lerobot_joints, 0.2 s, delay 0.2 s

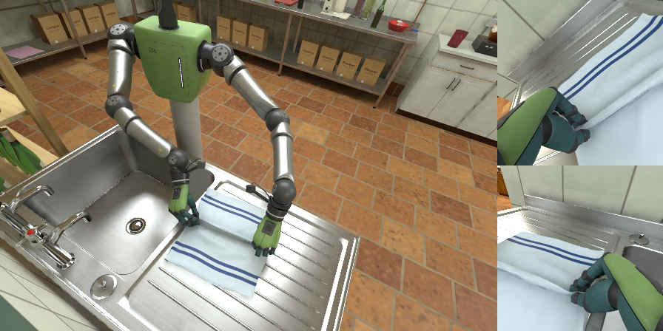R joints 67 -19 -90 48 22 -46 105, 610 316 297, 13 54 -83, 99 -8 11, 0, tips 14 38 126, 24 49 125, 7 54 126, -10 40 63, -21 39 57. L joints 49 57 -41 56 81 -53 -25, 639 548 294, 2 -1 -100, -98 17 -2, 0, tips 15 -35 124, 21 -49 125, 5 -50 125, -12 -47 122, -28 -49 109. Camera 980 527 1041, -68 -10 -73, -24 97 10
{"right_j1.pos": 66.8, "right_j2.pos": -19.4, "right_j3.pos": -90.0, "right_j4.pos": 48.0, "right_j5.pos": 22.4, "right_j6.pos": -46.3, "right_j7.pos": 105.3, "right_grip.pos": 0, "right_thumb_x.pos": 14.1, "right_thumb_y.pos": 37.9, "right_thumb_z.pos": 125.5, "right_index_x.pos": 23.8, "right_index_y.pos": 49.4, "right_index_z.pos": 125.4, "right_middle_x.pos": 6.9, "right_middle_y.pos": 53.7, "right_middle_z.pos": 126.1, "right_ring_x.pos": -9.8, "right_ring_y.pos": 40.0, "right_ring_z.pos": 62.8, "right_little_x.pos": -20.9, "right_little_y.pos": 39.1, "right_little_z.pos": 56.8, "left_j1.pos": 49.2, "left_j2.pos": 56.5, "left_j3.pos": -40.8, "left_j4.pos": 55.8, "left_j5.pos": 80.8, "left_j6.pos": -53.4, "left_j7.pos": -25.0, "left_grip.pos": 0, "left_thumb_x.pos": 14.9, "left_thumb_y.pos": -34.8, "left_thumb_z.pos": 124.4, "left_index_x.pos": 20.9, "left_index_y.pos": -48.6, "left_index_z.pos": 125.0, "left_middle_x.pos": 4.6, "left_middle_y.pos": -50.3, "left_middle_z.pos": 124.9, "left_ring_x.pos": -12.5, "left_ring_y.pos": -47.1, "left_ring_z.pos": 121.9, "left_little_x.pos": -27.9, "left_little_y.pos": -48.8, "left_little_z.pos": 109.4}

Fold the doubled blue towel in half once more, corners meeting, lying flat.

{"right_j1.pos": 67.7, "right_j2.pos": -18.8, "right_j3.pos": -88.8, "right_j4.pos": 50.5, "right_j5.pos": 23.5, "right_j6.pos": -48.8, "right_j7.pos": 104.5, "right_grip.pos": 0, "right_thumb_x.pos": 17.3, "right_thumb_y.pos": 60.5, "right_thumb_z.pos": 117.7, "right_index_x.pos": 20.4, "right_index_y.pos": 38.7, "right_index_z.pos": 121.2, "right_middle_x.pos": 5.4, "right_middle_y.pos": 42.6, "right_middle_z.pos": 120.6, "right_ring_x.pos": -9.8, "right_ring_y.pos": 40.0, "right_ring_z.pos": 58.2, "right_little_x.pos": -20.7, "right_little_y.pos": 39.7, "right_little_z.pos": 53.4, "left_j1.pos": 49.5, "left_j2.pos": 57.9, "left_j3.pos": -40.5, "left_j4.pos": 57.9, "left_j5.pos": 80.6, "left_j6.pos": -54.8, "left_j7.pos": -23.7, "left_grip.pos": 0, "left_thumb_x.pos": 16.9, "left_thumb_y.pos": -54.8, "left_thumb_z.pos": 117.4, "left_index_x.pos": 19.9, "left_index_y.pos": -39.3, "left_index_z.pos": 121.6, "left_middle_x.pos": 4.4, "left_middle_y.pos": -46.5, "left_middle_z.pos": 123.1, "left_ring_x.pos": -12.5, "left_ring_y.pos": -47.3, "left_ring_z.pos": 121.9, "left_little_x.pos": -27.8, "left_little_y.pos": -48.8, "left_little_z.pos": 109.4}
